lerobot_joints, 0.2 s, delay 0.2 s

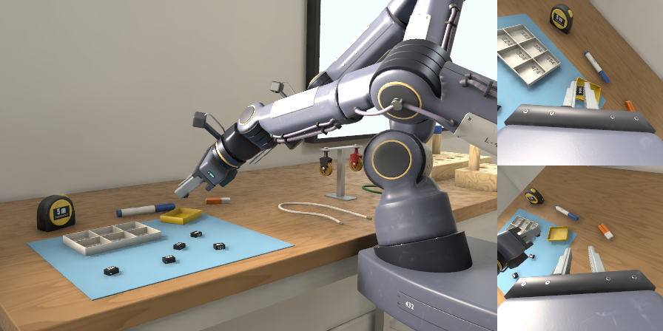R joints 62 -27 -24 136 58 25 94, 156 -528 129, 53 -52 -68, -78 -62 -13, 32. L joints -60 83 27 47 109 -30 70, 341 -516 79, 36 -71 -61, -69 -64 33, 13. Torso joints 453. Camera 807 372 280, -57 -81 -15, -82 58 0
{"right_j1.pos": 62.3, "right_j2.pos": -26.8, "right_j3.pos": -24.5, "right_j4.pos": 135.6, "right_j5.pos": 58.0, "right_j6.pos": 25.2, "right_j7.pos": 94.0, "right_grip.pos": 29, "left_j1.pos": -59.8, "left_j2.pos": 82.6, "left_j3.pos": 26.7, "left_j4.pos": 47.2, "left_j5.pos": 109.1, "left_j6.pos": -29.8, "left_j7.pos": 70.1, "left_grip.pos": 12, "t1.pos": 452.7}

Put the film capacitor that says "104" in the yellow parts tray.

{"right_j1.pos": 56.5, "right_j2.pos": -29.2, "right_j3.pos": -33.7, "right_j4.pos": 137.1, "right_j5.pos": 64.6, "right_j6.pos": 22.0, "right_j7.pos": 76.0, "right_grip.pos": 29, "left_j1.pos": -64.7, "left_j2.pos": 87.2, "left_j3.pos": 24.7, "left_j4.pos": 41.2, "left_j5.pos": 105.3, "left_j6.pos": -32.0, "left_j7.pos": 60.5, "left_grip.pos": 8, "t1.pos": 452.9}
